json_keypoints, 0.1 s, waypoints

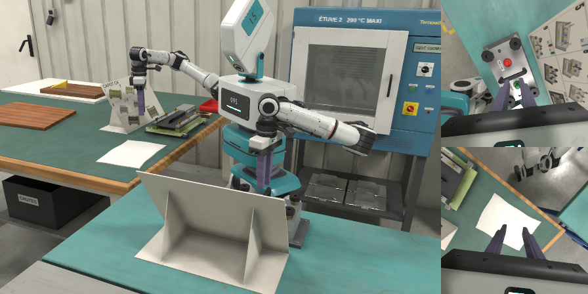R 400 -380 1122, 0 0 -100, 43 90 0, 45. L 296 392 1064, 0 0 -100, 93 36 0, 26. Base. Camera 1010 1246 1622, -50 -78 -37, -84 54 1
{"right": {"points": [399.6, -380.6, 1242.3, 385.7, -409.5, 1122.3, 413.8, -351.4, 1122.4]}, "left": {"points": [295.1, 391.7, 1183.7, 317.1, 400.2, 1063.9, 274.2, 383.6, 1063.6]}, "base": [0.0, 0.0, 0.000]}

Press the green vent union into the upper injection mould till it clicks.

{"right": {"points": [399.1, -380.6, 1242.5, 385.4, -409.3, 1122.4, 413.4, -351.2, 1122.6]}, "left": {"points": [270.2, 434.5, 1191.7, 308.2, 448.1, 1071.6, 232.1, 419.9, 1071.8]}, "base": [0.0, 0.0, -0.001]}
